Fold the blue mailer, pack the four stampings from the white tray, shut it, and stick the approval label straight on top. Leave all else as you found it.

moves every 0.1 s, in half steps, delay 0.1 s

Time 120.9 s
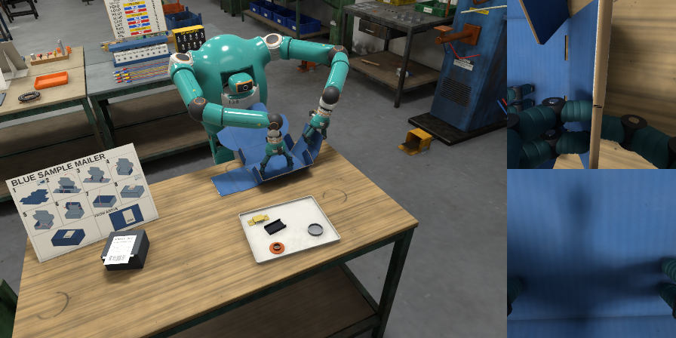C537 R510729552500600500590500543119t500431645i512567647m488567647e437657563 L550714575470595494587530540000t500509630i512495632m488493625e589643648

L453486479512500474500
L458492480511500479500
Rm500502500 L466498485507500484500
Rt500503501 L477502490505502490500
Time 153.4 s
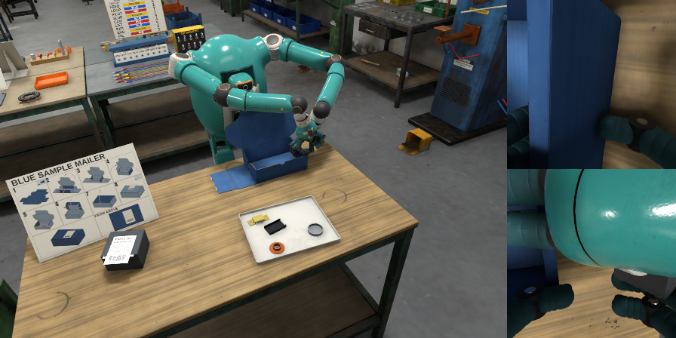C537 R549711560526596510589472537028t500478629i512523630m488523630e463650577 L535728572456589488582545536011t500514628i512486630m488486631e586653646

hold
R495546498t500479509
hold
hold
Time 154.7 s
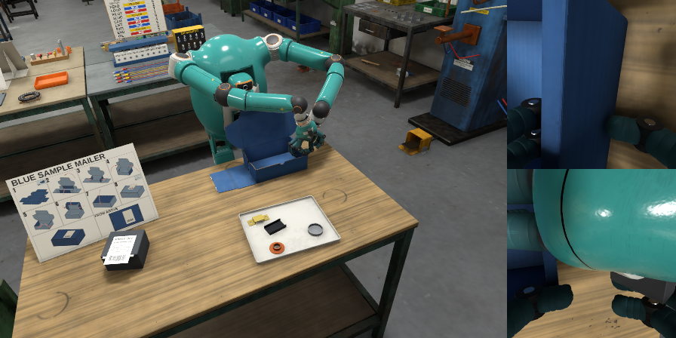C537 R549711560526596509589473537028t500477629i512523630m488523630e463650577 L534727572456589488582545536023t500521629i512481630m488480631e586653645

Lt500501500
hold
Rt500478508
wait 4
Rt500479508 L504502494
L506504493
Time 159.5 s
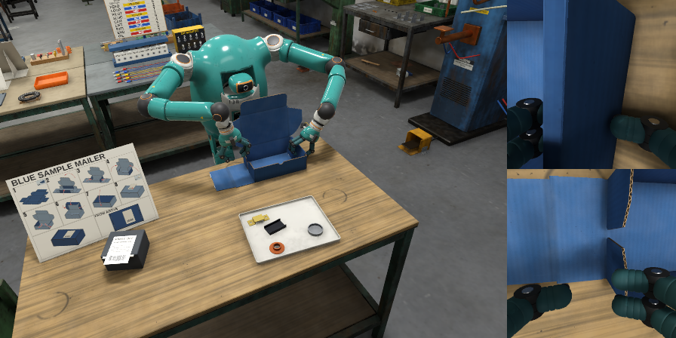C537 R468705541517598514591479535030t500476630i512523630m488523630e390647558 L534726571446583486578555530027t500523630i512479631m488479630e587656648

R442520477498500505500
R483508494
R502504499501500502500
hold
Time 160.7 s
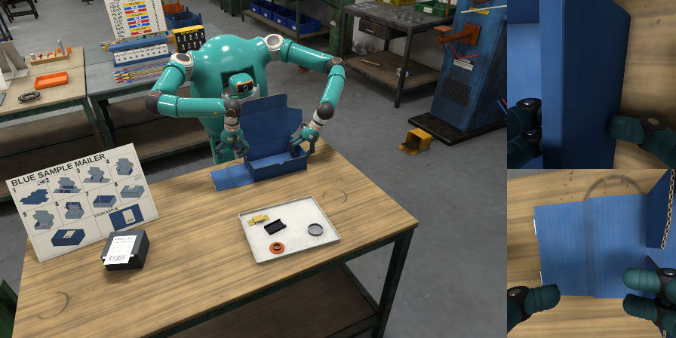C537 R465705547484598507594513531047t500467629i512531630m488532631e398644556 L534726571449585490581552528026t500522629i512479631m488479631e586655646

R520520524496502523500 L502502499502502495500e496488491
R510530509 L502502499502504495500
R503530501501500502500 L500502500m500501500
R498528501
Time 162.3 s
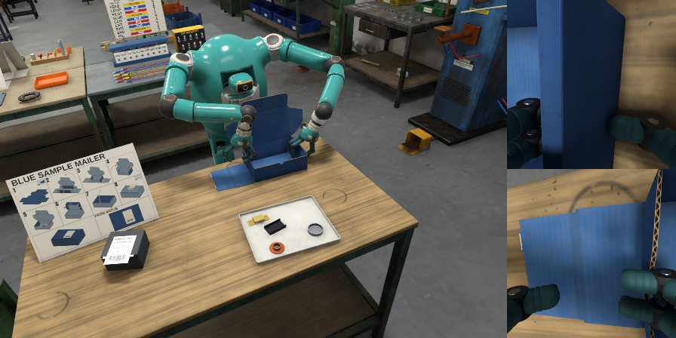C537 R469715552474596505592524530044t500467630i512528629m488528629e411649556 L534727572452587492583548527027t500522630i512479631m488479631e585654644

R495524498i500508505m500510505 L500496496
Ri500508504m500510504 L500496496
Rm500510504 L500496496
hold
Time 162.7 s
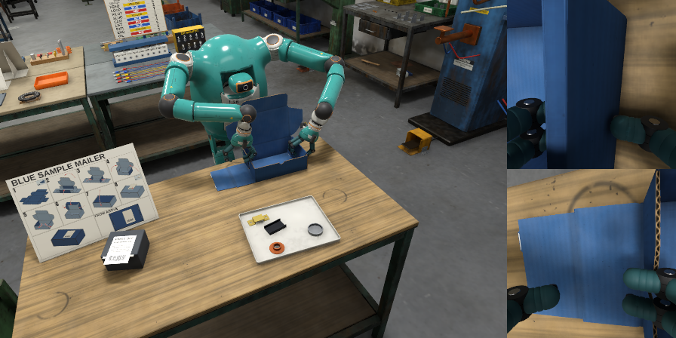C537 R469715552474597505592523531048t500467630i512532631m488532631e411649556 L534726572452587492583548527027t500523629i512479630m488479631e585653644

Ri500505503
Rm500503502
Ri500502503m500498501 Lt500499500
Rm500495500
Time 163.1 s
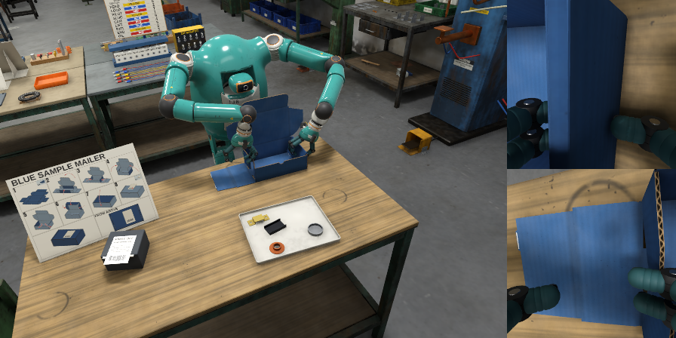C537 R470715552475597505593522531054t500467630i512535632m488541633e411649556 L534726572452587492583548527027t500523629i512479630m488479631e585653644

Ri500500502m500494500 L501500497m500505500
Rm500492499 L504502499501500497500i500500501
Ri500499501m500492499 L506504500500498496500i500501500m500501499
Ri500499501m500492499 L504506499502498495500t500492496i500506497m500506496
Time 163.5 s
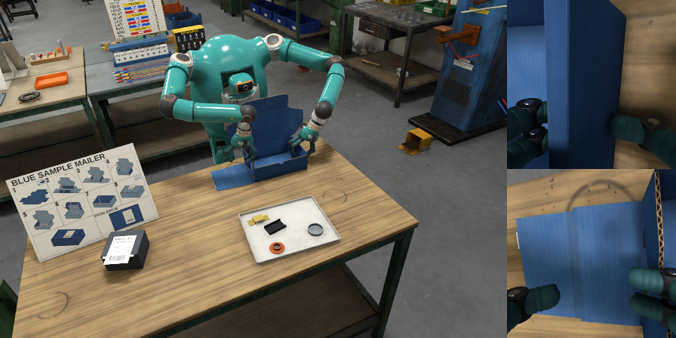C537 R470715552475597505593523530051t500467630i512534632m488536632e411649556 L535726572453588492584547527026t500523629i512479631m488481631e585653644

Ri500499501 L504506499t500485492i500512494m500511493
Ri500499502m500496500 Lt500482490i500515493m500515492
Ri500500502 Lt500487493i500511495m500511495
Lt500488495i500510497m500510497
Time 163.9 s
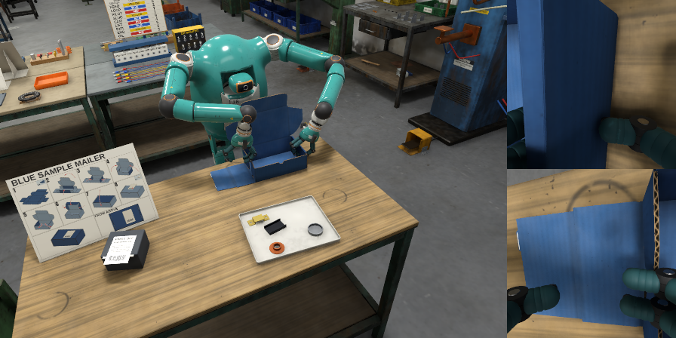C537 R470715552474596505592523530045t500467629i512531631m488529630e411649556 L536727572455589492584545528010t500514626i512486627m488487627e585653644

Rm500501501 L497500497500502500500t500487494
Ri500503502m500502502 Lt500486493i500511496m500511496
Ri500504502m500503502 Lt500485492i500512495m500512495
Ri500505502m500504502 Lt500484491i500513494m500513494
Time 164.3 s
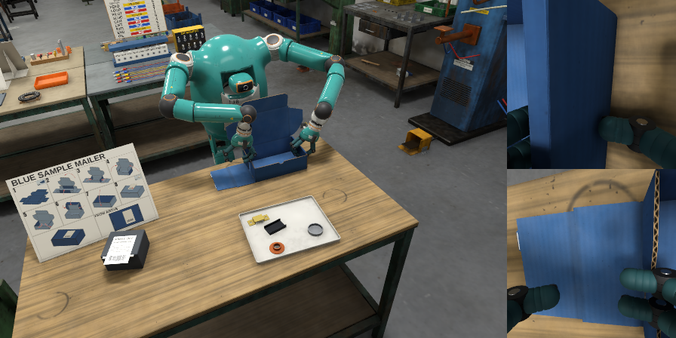C537 R470715552474596505592523530044t500467630i512529631m488528630e411649556 L536727572456589493585545528009t500514627i512487629m488488629e585653644

Rm500505502
R491514505503504514500i500506502 Lt500485491i500511494m500511494
R491486527515508522500m500505502e534476500 Lt500488493i500509495m500509495
R489460556529510532500e551448500 Lt500490495i500507497m500507497
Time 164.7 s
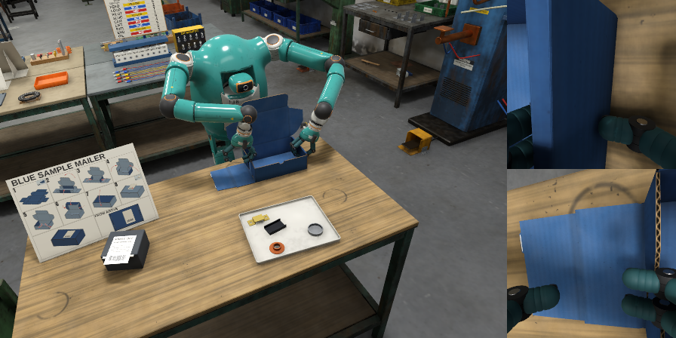C537 R469714553471595509592526529047t500467630i512532631m488531631e411649556 L536727572456589493585544528009t500514628i512488630m488488630e585653644

R488450575538516537500m500501501e557446504 Lt500492496i500506497m500507497
R486468576540518536500i500499500m500499499e552464506 Lt500493496i500505497m500506497
R490496542525510520500i500498499e534486504 Lt500493496m500505497
R497516510509504507500i500497498e516500502 Lt500494497i500504498
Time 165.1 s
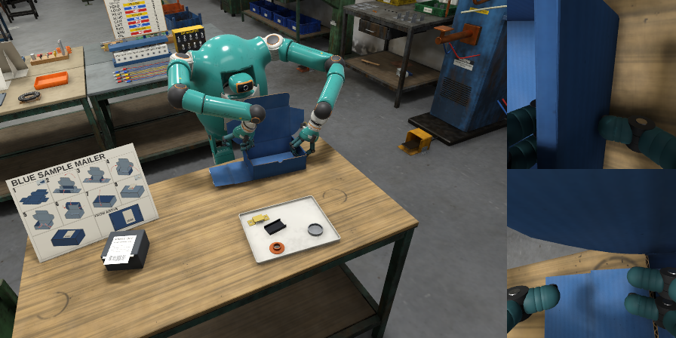C537 R466706568452580535587540528049t500467630i512535632m488533632e421639556 L535727572455589493585545528009t500514629i512488630m488488630e585652643

R501520497
R502520493505502502500 L500502500m500505497
R505516490510504505500e517514504
R505514485515506505500e524512506 Lt500495497
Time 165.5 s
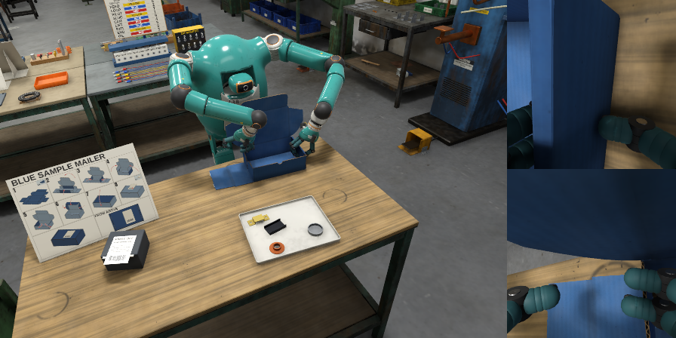C537 R466709567451577541587540529046t500467630i512532630m488529629e425640557 L535727572455589493585545528009t500514629i512487630m488487630e585652643

R504516483515506505500e526514505
R503516486510506505500m500504502e524514506
R501512491506504504500m500506503 Lm500505498
Rm500508503
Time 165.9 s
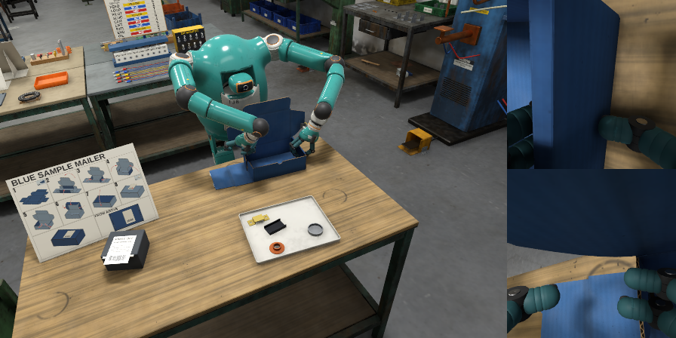C537 R467710565451573548587539529045t500467630i512532630m488527628e429641558 L535727572455589493585545528009t500514628i512487630m488487630e585653643

Rm500509504
Rm500510504
Rm500511504
Rm500511504
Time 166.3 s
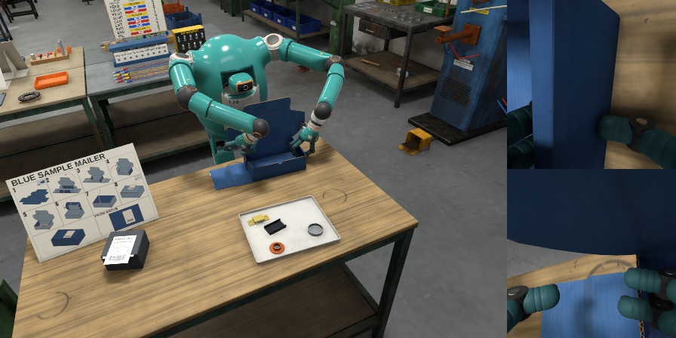C537 R467710564451572549587539529046t500467630i512532630m488527629e429642558 L535727572455589493585545528009t500514628i512487630m488487631e585653643

Rm500512504 L501502502
Rm500512505 L500504504
R497512499m500512505
Rm500513505
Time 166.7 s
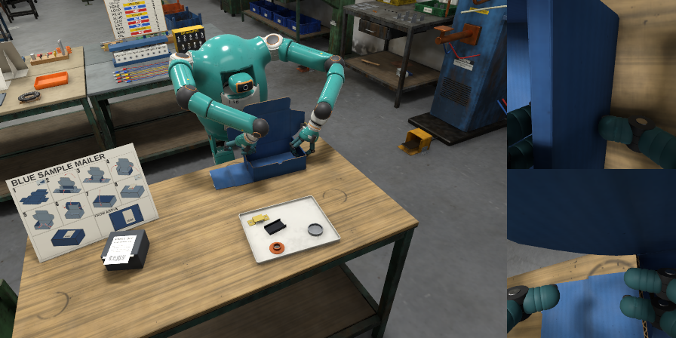C537 R467710564452573549587539529046t500467630i512532630m488529630e429641558 L535727572455589492585545528009t500514628i512487630m488487631e585653644

hold
hold
R498498488485498495500m500513504
R496484474471494485500m500514504
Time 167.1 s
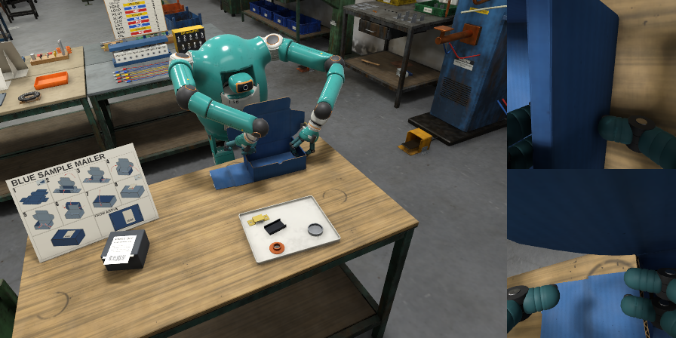C537 R467710564452574548588538529047t500467630i512532630m488531631e429641558 L535727572455589493585545528009t500514628i512487630m488487631e585653644

R500486461462488480500
R506496455459484477500m500496499
R511512451461484476500m500491497
R511522451466486479500m500490497e476482499
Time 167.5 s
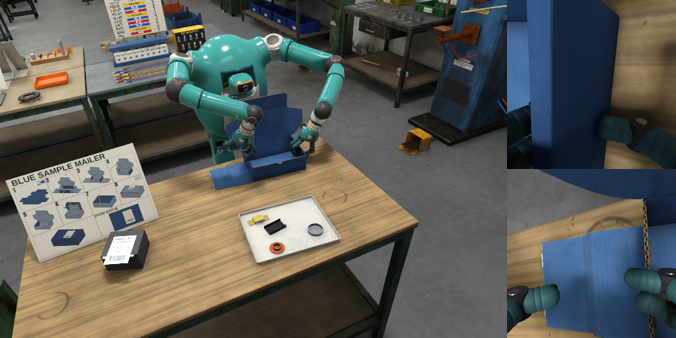C537 R468708554463591519591531527052t500467630i512532630m488540634e421633556 L535727572455589493585545528009t500514628i512487630m488487631e585653644

R505522468480492486500 L500502500
R501518487m500497499 Lt500496499m500505497
R500516500
R498518507
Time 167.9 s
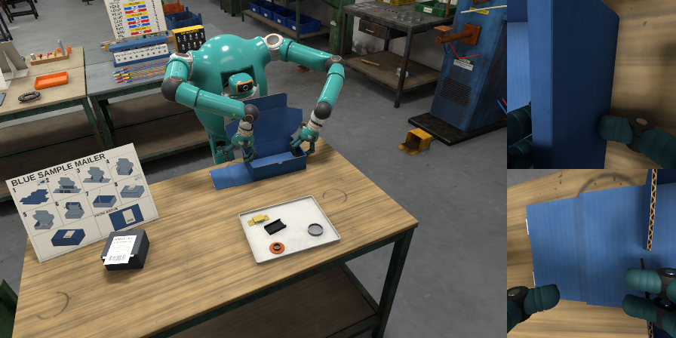C537 R470712548471595506592527528047t500467629i512532630m488530629e417631556 L535727572455589493585545528009t500514628i512487630m488488631e585653644

R495518510
R493518509m500504503
R493520509m500505503
R494520511m500506504
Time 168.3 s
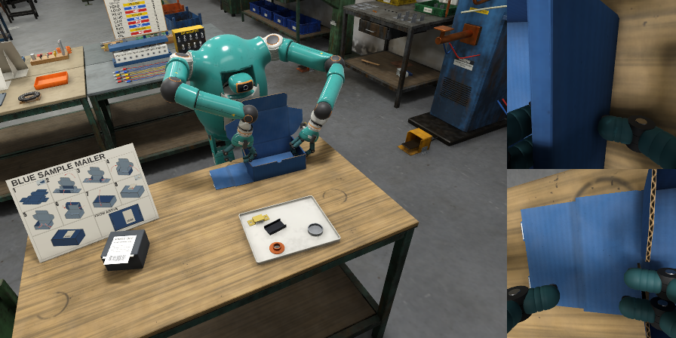C537 R469714551472596506592526528046t500467630i512532630m488528628e416632556 L535727572455589493585545528009t500514628i512487630m488487631e585653644

R494518511m500507504
R493518509
R496520506m500508505
R495522504i500501501m500509505
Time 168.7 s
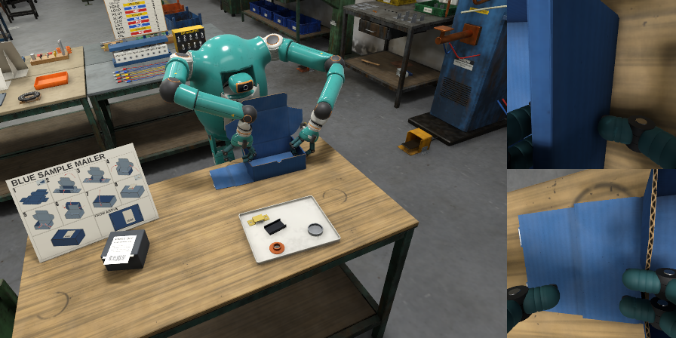C537 R469715552472596505593525528045t500467630i512530629m488528629e415632556 L535727572455589493585545528009t500514628i512487630m488487631e585653644

R494522502500500506500i500502502
Ri500503502m500510505
Ri500504503m500511506
Rm500512506
R494516507504502509500i500505503
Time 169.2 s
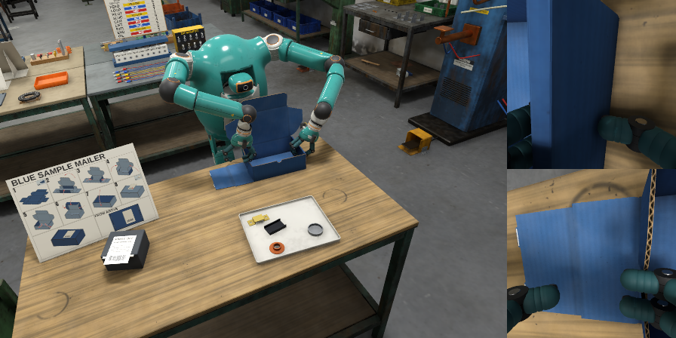C537 R469715552473596505593524528045t500467630i512529629m488529629e415632556 L535727572455589493585545528009t500514628i512487630m488487630e585653644

R489490528516506520500i500505503m500512506
R484464553529510530500i500505503
R486452574537516535500m500503501
R486462580542518537500i500499499m500494497e539510507
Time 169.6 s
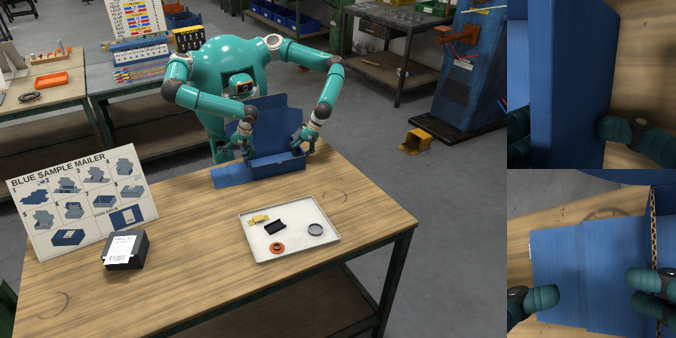C537 R467710561462590520591532527053t500467630i512534632m488540635e419633556 L535727572455589493585545528009t500513628i512487630m488487630e585653644

R492490552531512525500m500492496
R498512516i500497498m500493496
R499520498503502503500m500496498
R502518493503502503500
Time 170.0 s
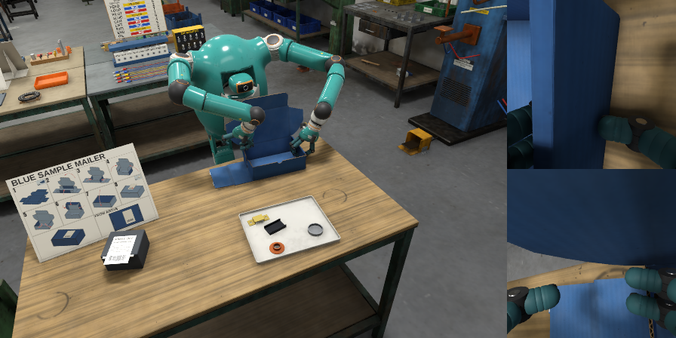C537 R465707570452579538588540527049t500467630i512533631m488534632e423635556 L535727572455589493585545528009t500514628i512487630m488487630e585653644

R504514488510504503500
R504516483515506505500
R505516481515508505500m500503501
R504516483512506504500m500504502
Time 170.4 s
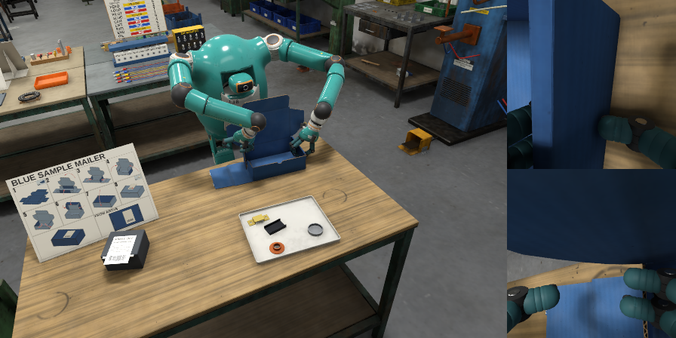C537 R466709568452575545588540527046t500467630i512532631m488529629e425639557 L535727572455589493585545528009t500514628i512487630m488487630e585653644

R500514489m500506503
Rm500507504
Rm500509504
Rm500510505
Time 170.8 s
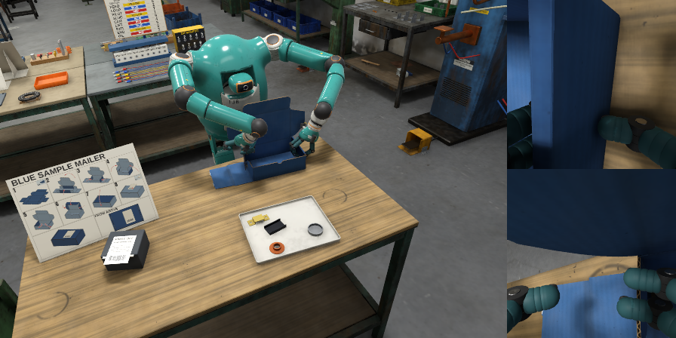C537 R467710566453573550588539527045t500467630i512532631m488526628e427642557 L535727572455589493585545528009t500514628i512487630m488487630e585653644

Rm500511505 Lt500497500i500504498m500505498
Rm500512505 Lt500499500i500501499m500502499
Rm500513505 Lt500501500i500499500m500499500
Rm500514505 Lt500502500i500498500m500498500
Rm500515505 Lt500503500i500498500m500497500
Rm500515505
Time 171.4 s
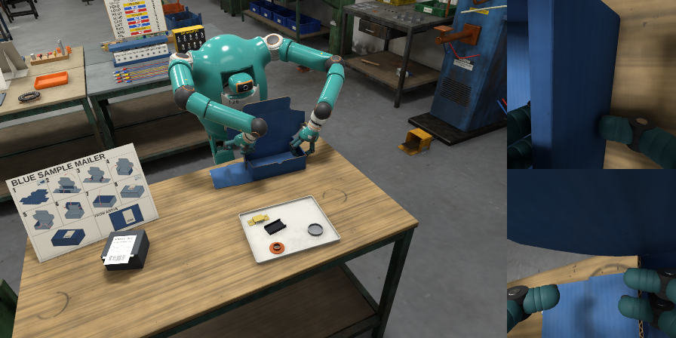C537 R467710566453573550588538527046t500467630i512532631m488528629e427641557 L535727572455589493585545528011t500514628i512486630m488486631e585653644

R497514499m500515505 Li500499500
hold
Rm500515505 L501500497501500497500i500500499
L499502496504504488500m500501499
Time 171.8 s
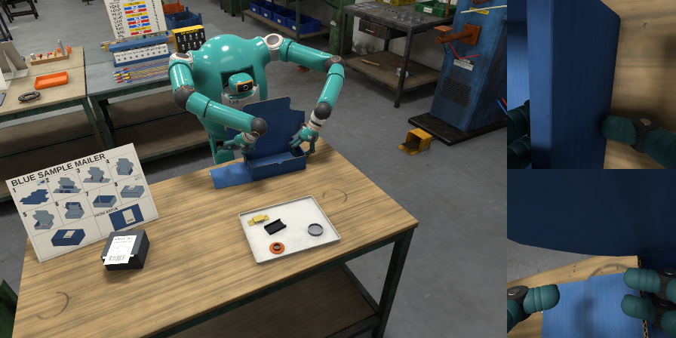C537 R467710566453573550588538527047t500467630i512532631m488530630e427641557 L535727572455589493585545528016t500516628i512483631m488483631e585653644

L495504493507508478500
Rm500515504 L497508493510506470500
L503510492510502464500
L503510492509500462500
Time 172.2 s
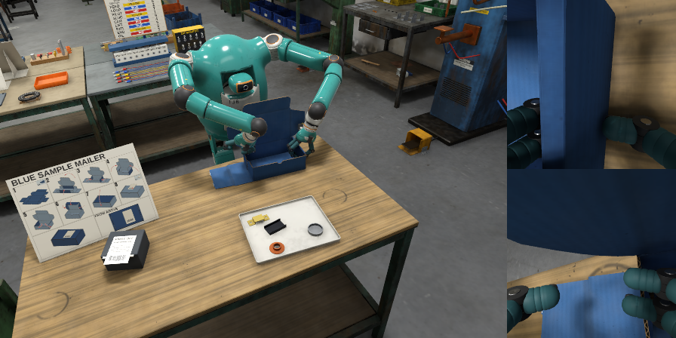C537 R467710566453573550588538527047t500467630i512532631m488531630e427641557 L535728572468595499591531526016t500517628i512483630m488484630e582650638

L502510495511500466500
L501506497507500478500
hold
Rm500514505
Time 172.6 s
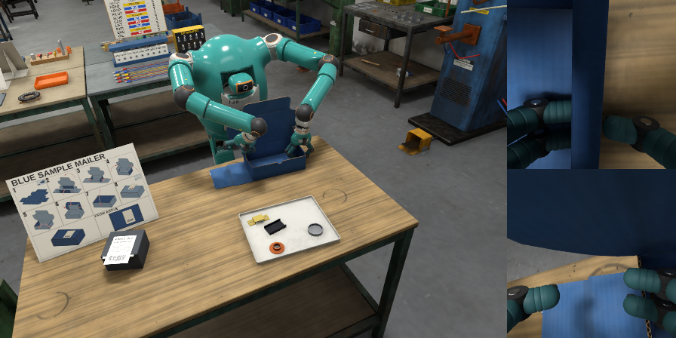C537 R467710566454573550589538527048t500467630i512532631m488532630e427641557 L536730571492600505596507527016t500517628i512483630m488484630e575647630

hold
hold
Lt500496501i500504501m500500501
hold
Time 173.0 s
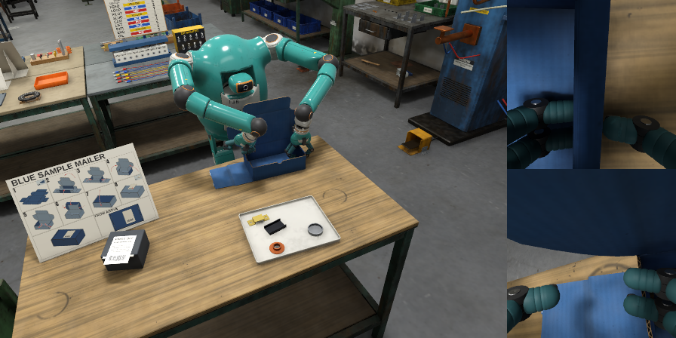C537 R467709566454573550589538527048t500467630i512532631m488532631e427641557 L536730571492600505596506527016t500517628i512483630m488484630e575646630

Lt500496501i500501501
Lt500501501m500501500
Rm500513505 Lt500495497i500505497m500506497
Lt500489492i500512494m500512494
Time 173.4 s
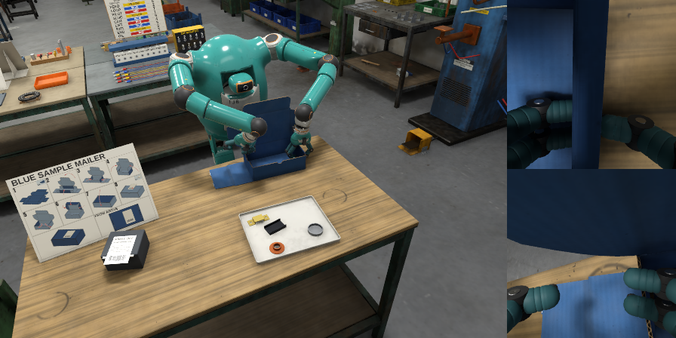C537 R467709566454573550589538527048t500467630i512532631m488532631e427641557 L536730571492600505596507527012t500514630i512485631m488484631e575646630

Lt500484488i500516491m500515491
L499500496t500486490i500512493m500511494
Lt500485490i500513493m500511494
Li500513494m500511495
Lt500485490
Rm500513504 Li500513493
hold
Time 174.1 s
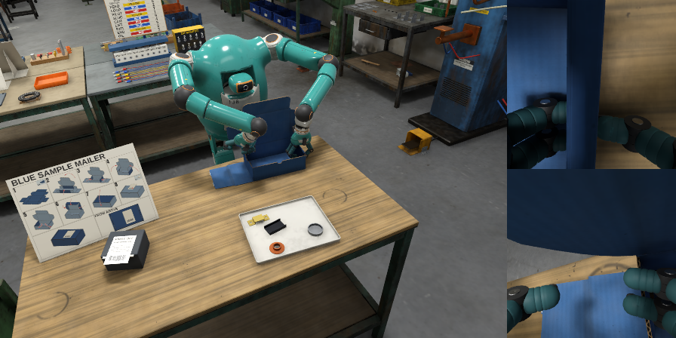C537 R467709566454573550589538527047t500467630i512532631m488532631e427641557 L536730571492600505596506527004t500511628i512490630m488490629e575646630

hold
R500500477488498496500
R503488452475494484500
R508496433468490478500m500508502
R511510429469486475500m500493497e482474498
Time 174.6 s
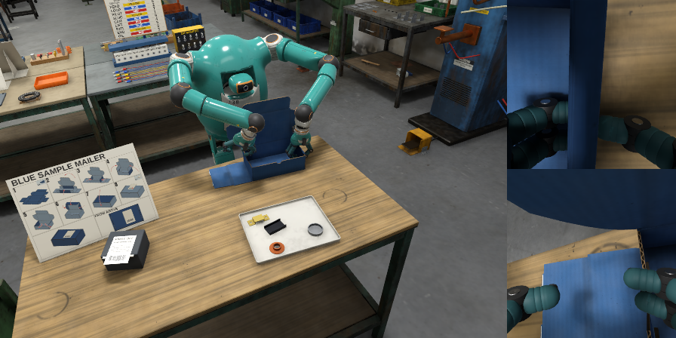C537 R468708558459583538591533525053t500467630i512532631m488543635e424638556 L536730571492600505596506527004t500511628i512490630m488490629e575646629

R508520454481490484500m500489496 Le497494499
R504518481m500489496
R499518498m500493498 L500502500501500502500
R498518507m500496499 L499504503
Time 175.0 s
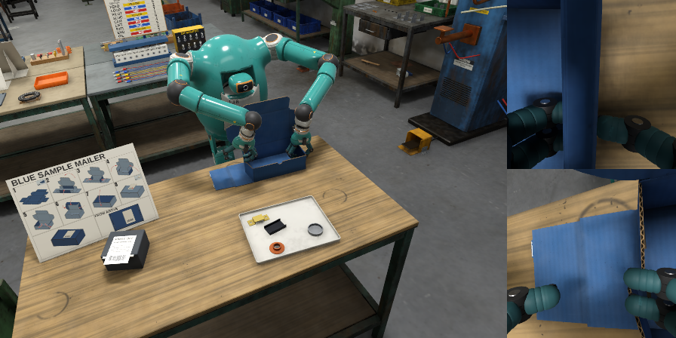C537 R469711550466590526592527527047t500467630i512532631m488532630e421635556 L536730571492600505596506527004t500511628i512489630m488490629e575645629

R496518512
R494518513m500502501
R495516515m500503501
R496512512
